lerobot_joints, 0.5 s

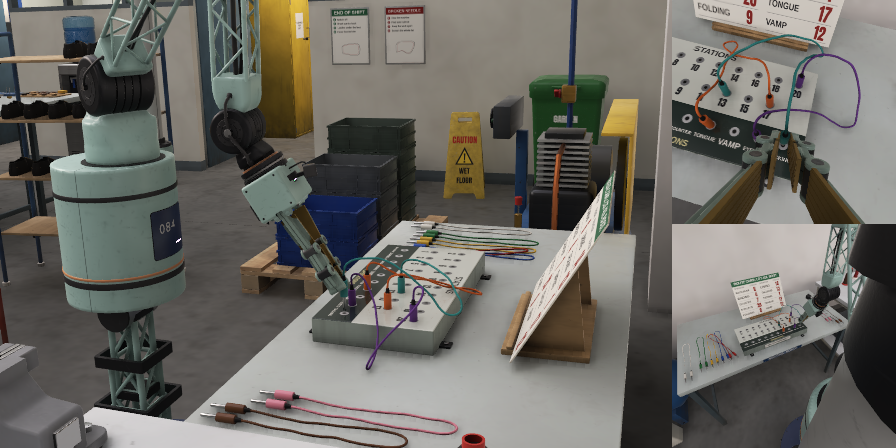R joints 30 46 137 -35 -33 -3, 651 -239 119, 51 7 -86, 14 -99 0, 14. Torso joints 235. Base. Camera 1190 -1621 633, -35 90 -26, 94 35 -4
{"j1.pos": 30.2, "j2.pos": 46.1, "j3.pos": 136.8, "j4.pos": -35.2, "j5.pos": -33.1, "j6.pos": -3.3, "grip.pos": 8, "t1.pos": 235.3, "forward.pos": 0.0, "left.pos": 0.0, "turn_left.pos": 0.0}

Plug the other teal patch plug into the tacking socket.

{"j1.pos": 30.3, "j2.pos": 49.1, "j3.pos": 136.5, "j4.pos": -32.9, "j5.pos": -35.4, "j6.pos": -6.1, "grip.pos": 0, "t1.pos": 235.2, "forward.pos": 0.1, "left.pos": -0.1, "turn_left.pos": 0.0}
